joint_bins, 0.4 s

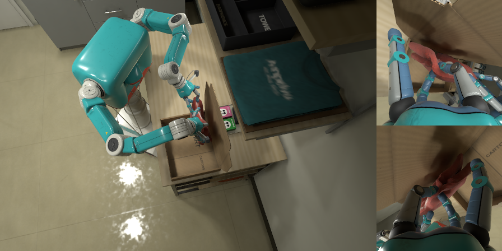R joints 85 52 -42 70 -78 87 12, 599 -193 290, 22 56 -80, -84 -31 -45, 1, tips 0 -10 122, 76 0 122, 0 4 118, -76 0 122. L joints 120 15 -75 69 -102 89 96, 528 -85 292, 60 3 -80, 77 27 58, 2, tips 0 5 123, 85 0 118, 0 -11 120, -75 0 122. Torso joints 361. Base. Camera 705 -588 1226, -16 36 -92, 92 40 0

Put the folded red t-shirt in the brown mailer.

123 125 128 122 125 120 118 0 128 128 128 128 128 128 128 128 128 128 128 128 124 123 122 121 121 122 125 0 128 128 128 128 128 128 128 128 128 128 128 128 128 128 128 128
